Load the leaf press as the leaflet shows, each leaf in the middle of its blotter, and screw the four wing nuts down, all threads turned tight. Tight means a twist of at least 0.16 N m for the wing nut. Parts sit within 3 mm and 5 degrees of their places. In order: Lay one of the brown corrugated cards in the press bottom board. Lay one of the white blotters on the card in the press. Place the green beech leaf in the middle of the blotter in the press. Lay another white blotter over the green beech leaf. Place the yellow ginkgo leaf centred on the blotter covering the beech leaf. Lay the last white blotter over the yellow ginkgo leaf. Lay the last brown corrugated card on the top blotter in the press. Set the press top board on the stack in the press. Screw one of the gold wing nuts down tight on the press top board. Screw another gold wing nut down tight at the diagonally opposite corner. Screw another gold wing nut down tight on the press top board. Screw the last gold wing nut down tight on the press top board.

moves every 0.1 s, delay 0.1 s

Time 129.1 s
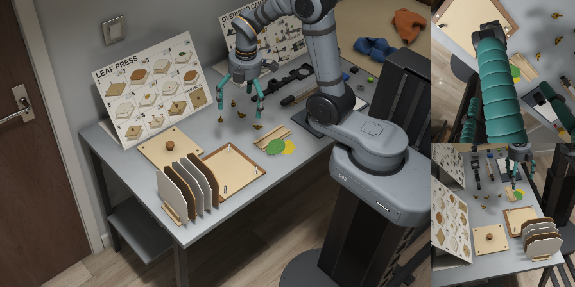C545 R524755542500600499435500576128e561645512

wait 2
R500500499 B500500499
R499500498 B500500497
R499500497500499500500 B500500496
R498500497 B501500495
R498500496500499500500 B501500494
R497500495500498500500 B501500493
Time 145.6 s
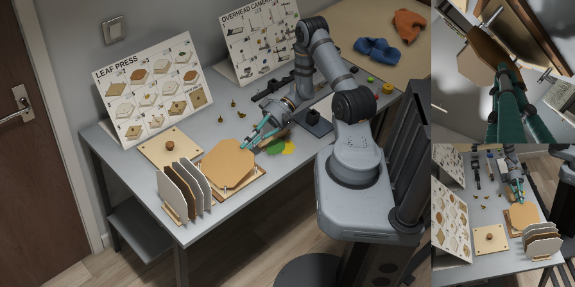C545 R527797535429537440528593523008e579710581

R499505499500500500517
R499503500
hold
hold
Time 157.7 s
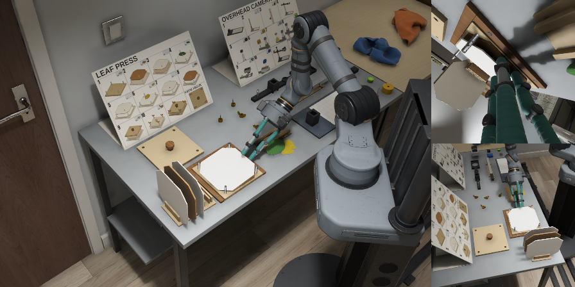C545 R531806539440562449547579540026e577701575

hold
hold
hold
hold
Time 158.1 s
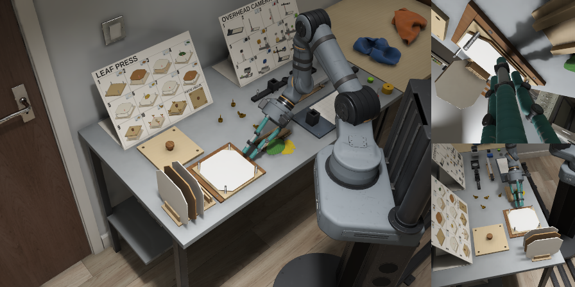C545 R532805539440562449547579540026e578700574

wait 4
Re494500517
R500501500
hold
Re497500502
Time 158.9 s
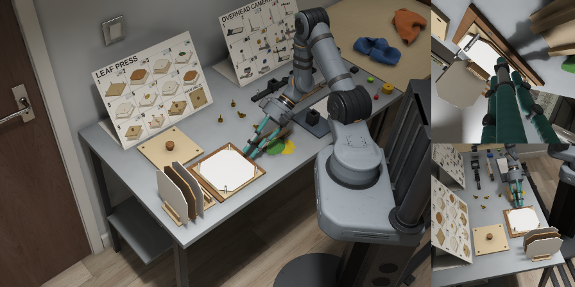C545 R532805540440562449547579539026e576700579

Re500499499
Re502499487
R500500500
R500500500e502500480
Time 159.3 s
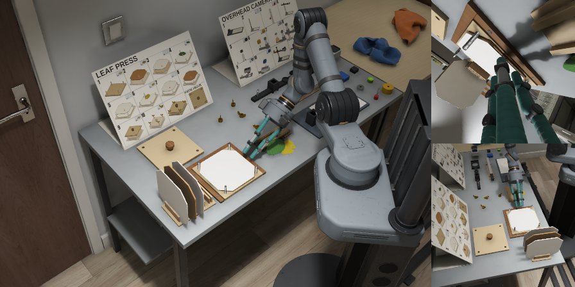C545 R532805539440562449547579539027e576700578

Re502500476
Re501501471
Re500502465
Re500502459
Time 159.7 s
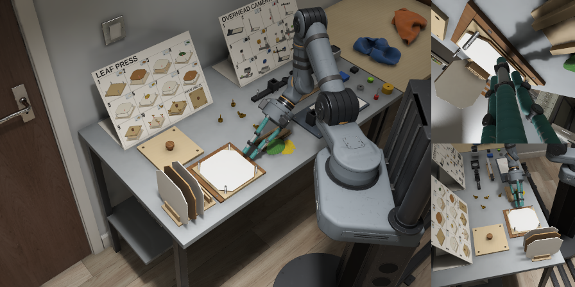C545 R532805539440562449547579539026e576700579

R501500500e499503453
Re498504447
Re497506441
Re496505445
Re494509427
Re495511422
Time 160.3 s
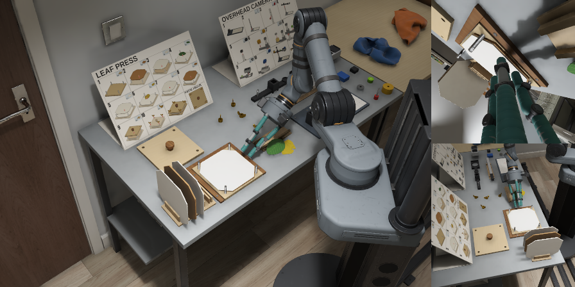C545 R528804543438560449545580539026e574700577

Re499515420
R527507483500500495540e503515422
R532495484500502492540e507498429
R534482488499506489540e510480438
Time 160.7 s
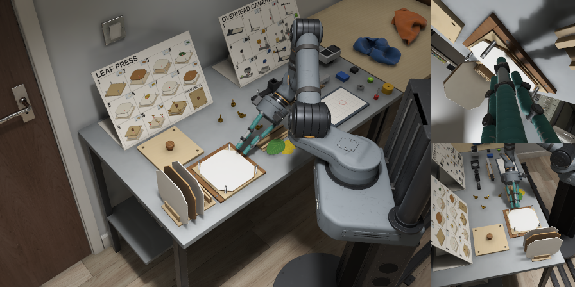C545 R526804543438559449544580539028e572703567

R532476496499512484540e509467450
R525481506499517481540e503463464
R520489511498520479540
R521491510498521479535
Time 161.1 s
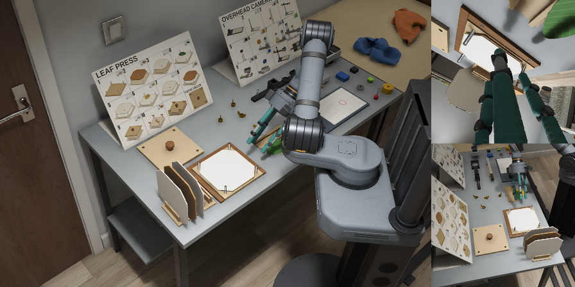C545 R540796543446575462573565524064e574688543

R522493508499522481500
R524495510500524482500
R524497511500525483500
R524499511501526485500
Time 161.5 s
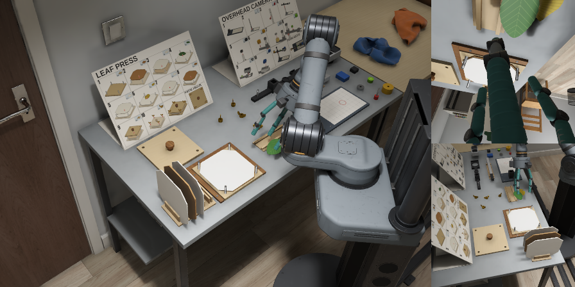C545 R549794546456586476589545498090e574681534

R523502510502526486500
R523504509503526486500
R521507509504526487500
R519510509504527488500
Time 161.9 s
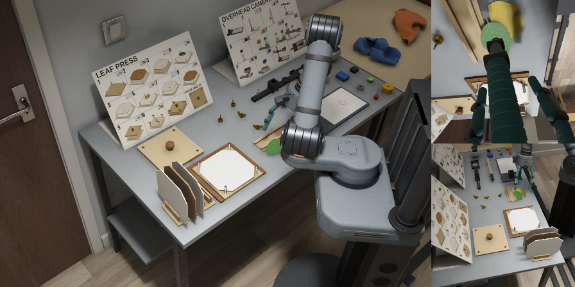C545 R560795551471596496588525459090e573674523

R516513508505527490500
R512515506506524492500
R509513504505519494500
R507509502503513495500
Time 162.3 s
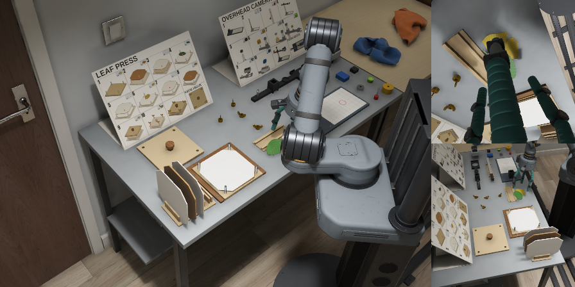C545 R565801553484598511571520432090e572675519

R504505502502507497500
hold
hold
R494504500501492499484
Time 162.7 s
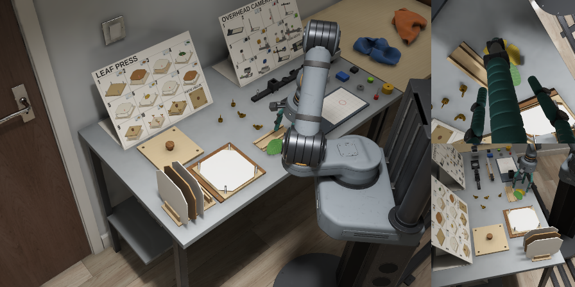C545 R567802554487598514567519428090e571676519

R489509501502484497500
R486511501503480496500
R486511501503480497500
R490510501502486498500
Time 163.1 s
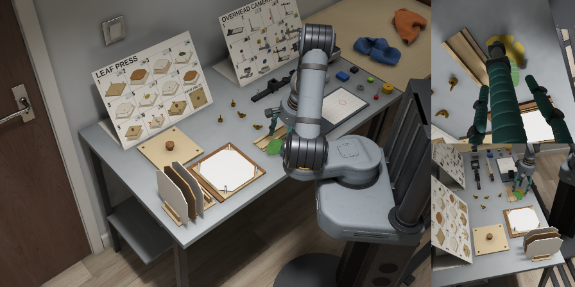C545 R561807554488598514584518449074e568680519

R495508501501493499500
R498507501
R499508501500499500500
R499508501
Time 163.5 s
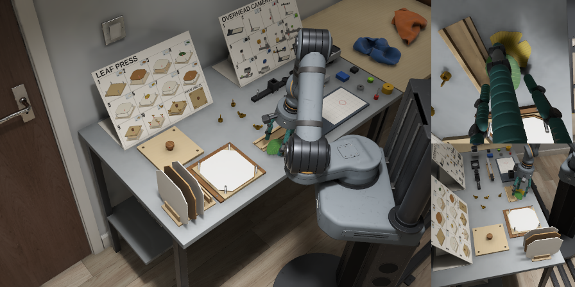C545 R560810555488598514587517454074e567682520

R499507501
hold
hold
hold
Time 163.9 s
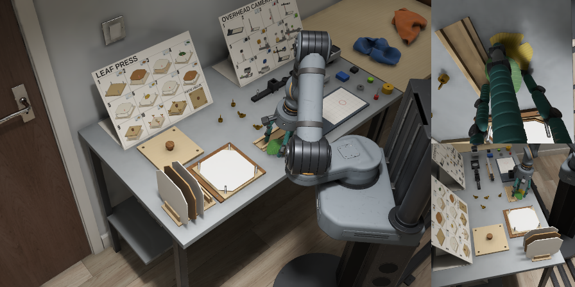C545 R560812555488598513588517455074e567685521

hold
R499499499
hold
hold
hold
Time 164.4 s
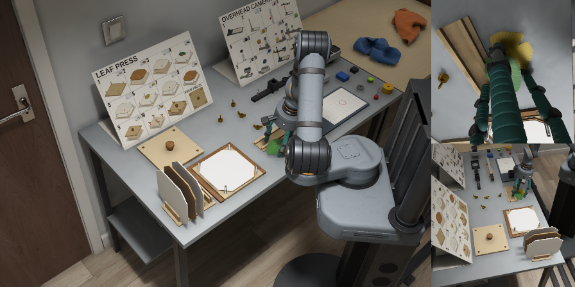C545 R559812555488598514588517455074e567684520

hold
R500500500
R500500500500500500492
hold
hold
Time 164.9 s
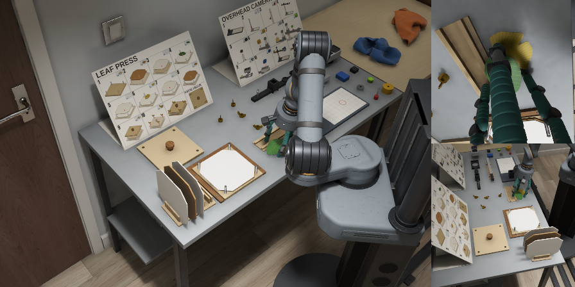C545 R559812555488598514588517455071e567685520

hold
hold
hold
R501494499
R502490498
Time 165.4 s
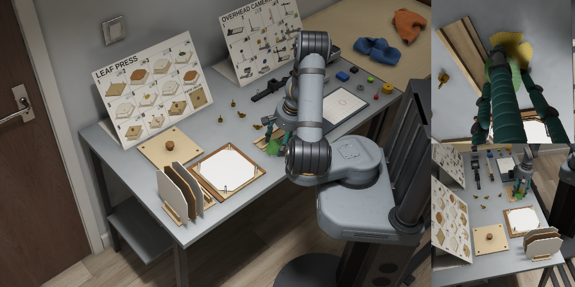C545 R559811555488598514588517455066e567685520

R501492498
hold
R500500500
hold
hold
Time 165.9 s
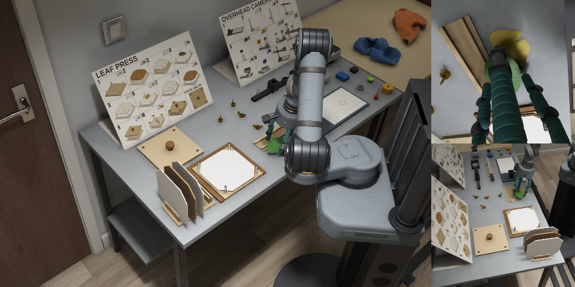C545 R560809554488598514588517455066e567682519

R501493500
R501487499498500498500
R500483498495500496500
R499482499493500494500
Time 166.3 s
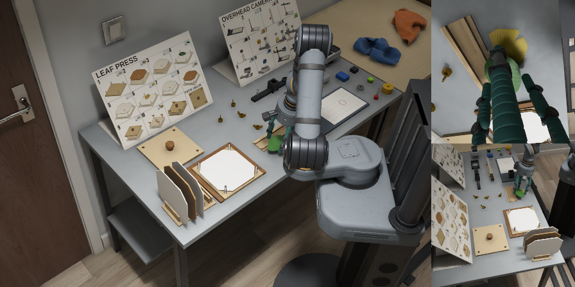C545 R560805553490599512588515454066e566679520

R496482497492491493500e487485505
R490483491493478492500
R482486484496465494500
R474493482498456497500
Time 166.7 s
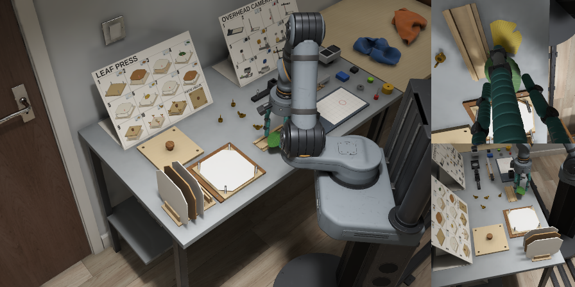C545 R555796550500600501598501482066e559671520

R472498482499451499500
R471499482500450500500
R471498481500450500500
R470498481499450500500
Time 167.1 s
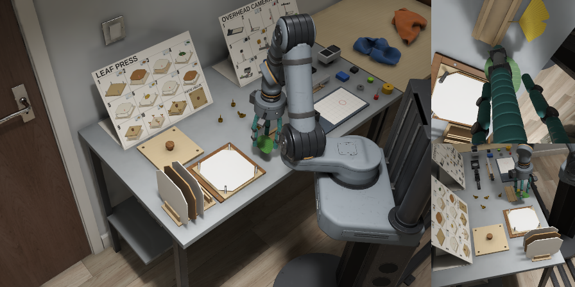C545 R543796542501600501585499553066e551670514

R470499482499451500500
R471499481499451501500
R471498481500451501500
R471498481500451500500
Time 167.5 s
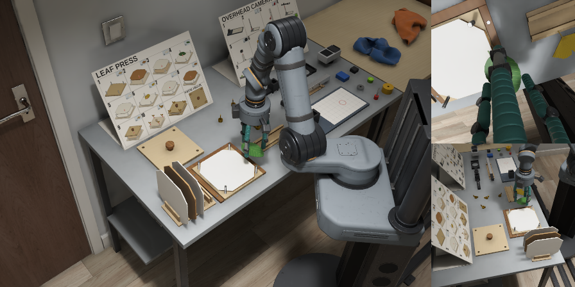C545 R530795534500600500527500596066e545669509

R471498482500451500500
R471499482499451500500
R472501482499452500500
R474505483499453501500
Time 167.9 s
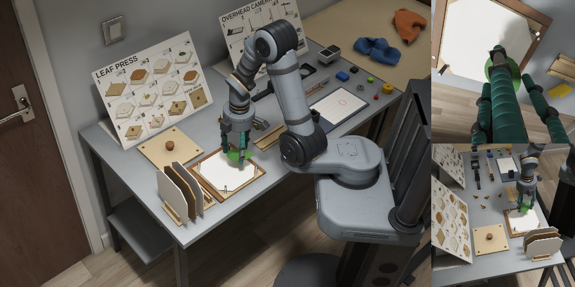C545 R519794527501600500464500593066e540669505

R478508487499460501500
R485509491500469500500
R491506495500481501500
hold
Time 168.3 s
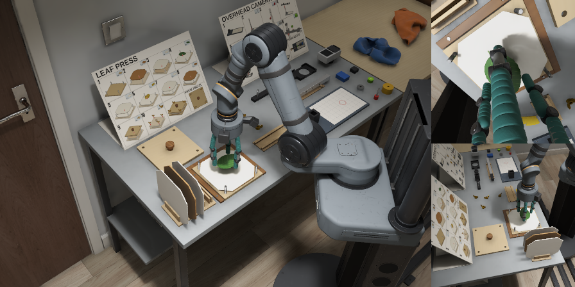C545 R511798522500600500419500559066e532671504

hold
hold
R500501500500500500500
hold
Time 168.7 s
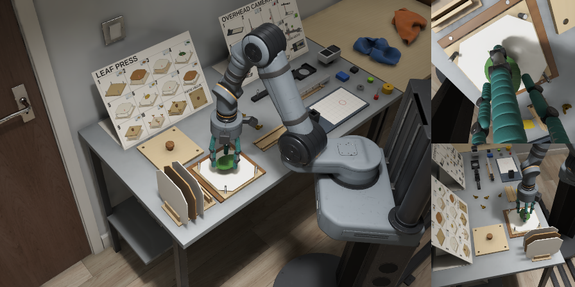C545 R511798522500600500419500558066e532671504

R500505500
R500512501
R501517501
R500519502500501500500
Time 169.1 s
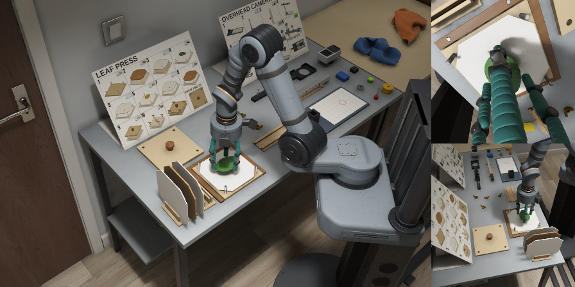C545 R511801522500600500419500558066e530673505

R500515501
R500509501
R500505500
R500505500500500500508
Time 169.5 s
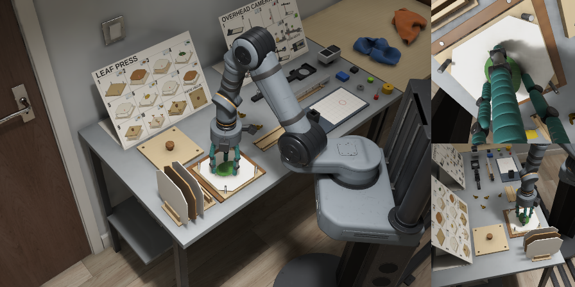C545 R511807523500600500419500559066e527677509

R500504500
hold
hold
hold
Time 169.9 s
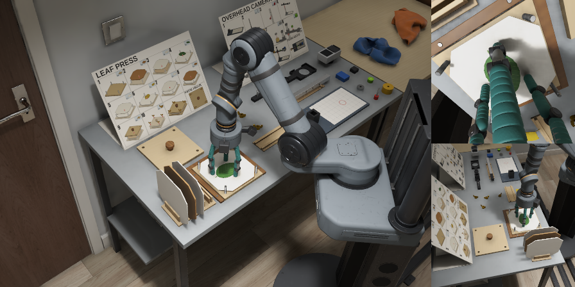C545 R511808523500600500419500559074e526678510

hold
R500489500500501500500
R499476498500504500460
R493466490500516500460
R486461481500529500460
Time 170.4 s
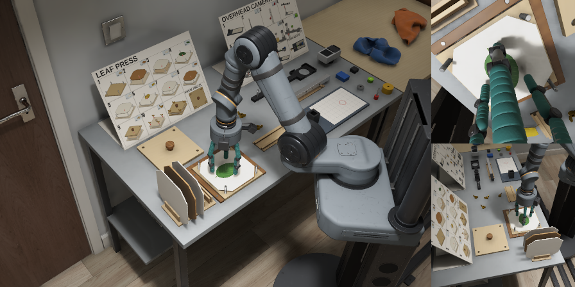C545 R510803522500600500421500561074e529675507

R479459475500539500460
R477459473499545500461
R477459472499547500500
R477459472499547500500
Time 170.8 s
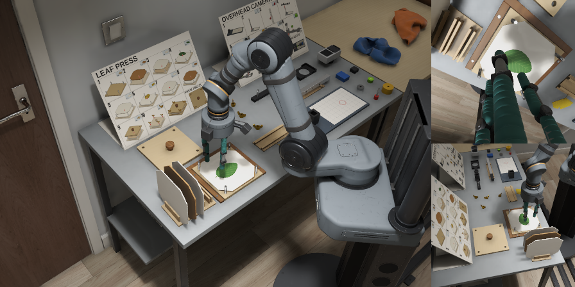C545 R501784512500600500470500595041e537666488

R477459471500547500500
R476461470500548500500
R474469468499548500500
R472479467499546500500
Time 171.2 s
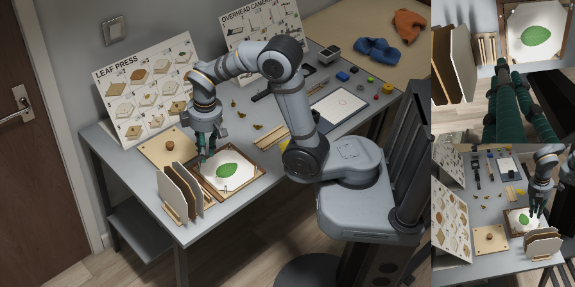C545 R491767499500600500539500592024e539665477

R475491470499537500500
R481499477500527500500
R490502488500514501500
hold
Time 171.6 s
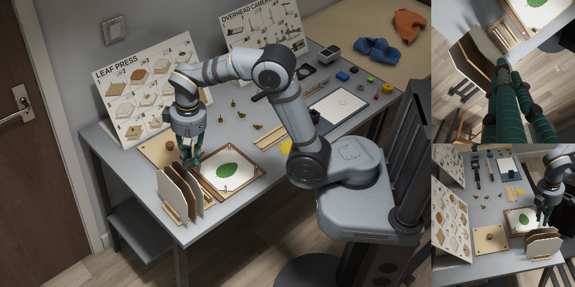C545 R483763489501600500576500565024e535667473

R500500500
R500499500499500500500
hold
R500500500500500500500
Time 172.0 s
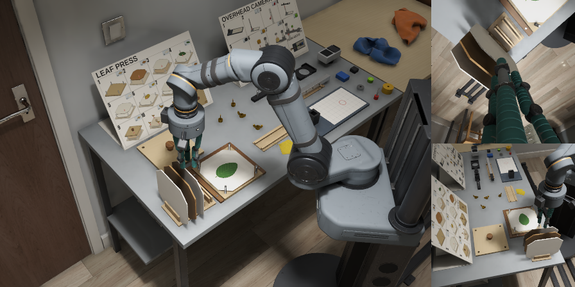C545 R482763488500600499579501562024e535667473

hold
R500502500
R499509500
R498516500
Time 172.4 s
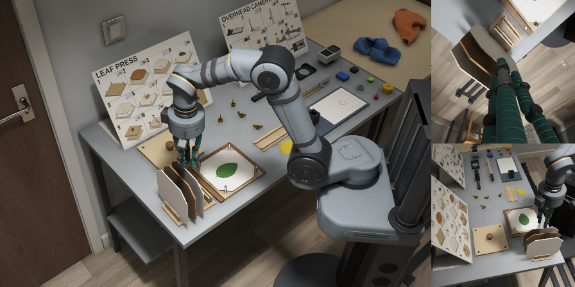C545 R482764488500600499579501562024e535667473

R498518500500499500500
R499516500
R500514500
R500512501
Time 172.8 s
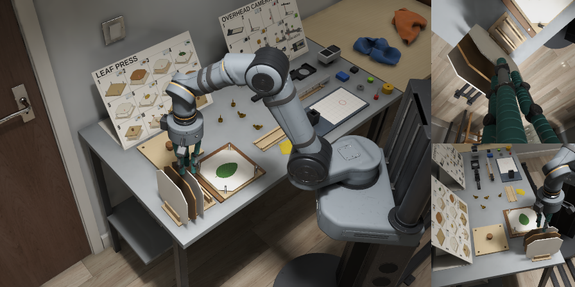C545 R481771488500600499578500563024e531669473

R500508500
hold
hold
R500499500500500500476
